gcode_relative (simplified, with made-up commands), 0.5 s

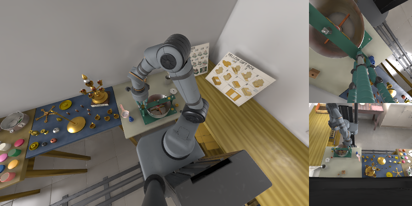R 392 79 163, -1 0 -100, -100 2 1, 27. Base. Head -22 58. Camera 4 142 821, 49 -20 -85, -37 -93 0

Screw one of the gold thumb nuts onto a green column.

G91 G1 X-0.2 Y0.4 Z-0.2 A0.1 B0.3 C-26.8 S38.5
